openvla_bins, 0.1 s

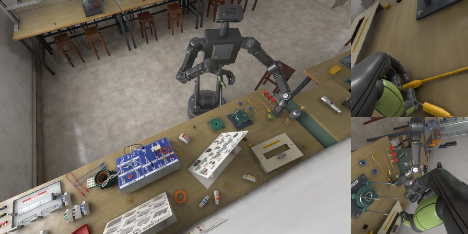R 365 -228 1122, 39 81 44, 80 -53 27, 25, tips 15 27 124, 21 67 126, 4 67 126, -12 68 121, -28 70 110. L 832 -1 1406, 4 52 86, 62 -69 39, 0, tips 18 -35 105, 19 -57 107, 6 -44 67, -10 -40 59, -21 -40 54. Base. Camera 2018, -4 -51 -86

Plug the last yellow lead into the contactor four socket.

128 128 128 128 128 128 67 128 128 128 128 128 128 128 128 128 128 128 128 128 128 128 127 122 118 129 126 127 0 128 127 127 128 128 128 128 128 127 128 128 128 128 128 128 128 128 128
